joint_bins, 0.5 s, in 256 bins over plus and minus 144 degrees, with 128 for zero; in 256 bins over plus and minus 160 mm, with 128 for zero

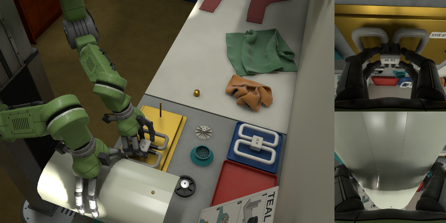R joints 1 -54 66 110 54 -140 -37, 345 -202 951, 21 0 -98, 0 100 0, 126, tips 18 -85 139, 18 84 139, -18 82 141, -18 -83 140. L joints -45 -41 55 88 132 106 101, 359 7 837, 34 0 -94, -1 100 0, 43, tips 18 29 146, 18 -30 146, -18 -29 146, -18 29 147. Torso joints 741. Base. Camera 612 -515 1704, -20 60 -77, 94 34 2

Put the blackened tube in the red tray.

128 128 128 128 128 128 128 255 128 128 128 128 128 128 128 128 128 128 128 128 128 127 130 128 127 131 126 52 128 124 127 128 135 125 128 135 126 128 121 126 128 128 128 128
